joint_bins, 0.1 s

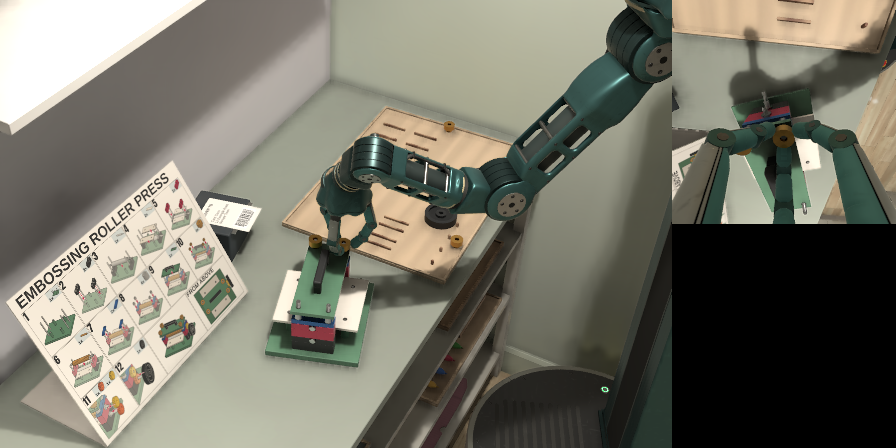R joints -19 33 88 -36 -99 -127, 561 98 135, 0 0 -100, -68 73 0, 23, tips 0 -21 152, 17 10 152, -16 9 152. Torso joints 695. Base. Camera 451 1415 1303, 7 -76 -65, -99 -10 1

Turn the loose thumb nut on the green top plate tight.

128 128 128 128 128 129 44 128 128 128 129 129 128 128 128 128 128 128 128 128
